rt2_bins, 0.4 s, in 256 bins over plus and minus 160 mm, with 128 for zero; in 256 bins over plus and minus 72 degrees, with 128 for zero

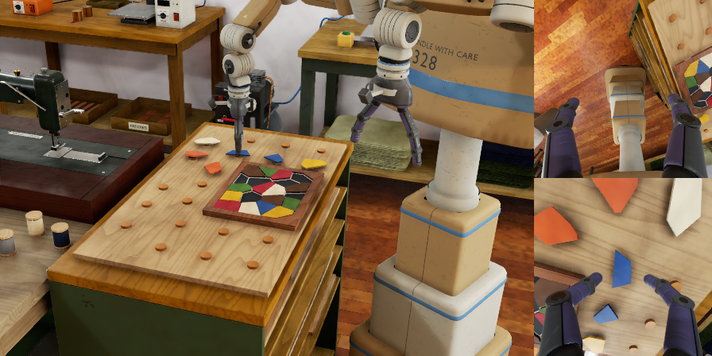R 159 -603 53, 0 0 -100, -72 -69 0, 61, tips 0 -39 146, 0 39 147. L 346 18 304, 0 0 -100, 0 -100 0, 126, tips 0 75 146, 0 -74 147. Base. Camera 1379 710 853, -64 -63 -45, -71 71 1

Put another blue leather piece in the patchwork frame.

0 129 129 127 128 128 128 132 128 128 128 128 128 128 128 128 128 128 128 128 0 128 128 128 128 128 128 128 128 128
